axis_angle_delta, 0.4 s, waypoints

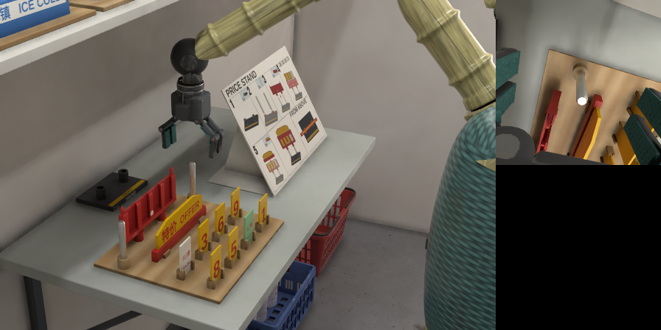R 799 -48 143, -1 0 -100, -100 -8 1, 112. Base. Camera -29 1239 866, 42 -79 -45, -88 -47 2

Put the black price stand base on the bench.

position: 13.5 4.5 -4.4; rotation: 0.13 -0.99 -0.05 0.6; gripper: 11.2
base: 0.0 0.0 0.0
